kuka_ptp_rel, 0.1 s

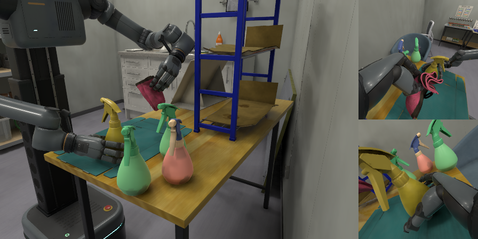R joints -1 28 -32 92 99 -16 -1, 501 -43 45, 10 93 -35, 99 -11 -1, 96, tips 17 -21 118, 30 113 119, 6 115 120, -19 114 116. L joints 21 53 -24 104 100 -66 -2, 506 143 220, -43 -48 -76, -74 67 1, 7, tips 13 -26 123, 24 -48 124, 6 -50 125, -12 -46 120. Torso joints 728. Base. Camera 1148 -535 413, -58 75 -34, 79 61 -1

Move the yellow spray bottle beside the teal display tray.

R: PTP_REL {A1 0.18, A2 -0.24, A3 -0.29, A4 -0.29, A5 0.03, A6 0.25, A7 -0.16}
L: PTP_REL {A1 -0.02, A2 -0.04, A3 -0.04, A4 -0.05, A5 -0.03, A6 0.03, A7 -0.06}
L: GRIP(0.0)
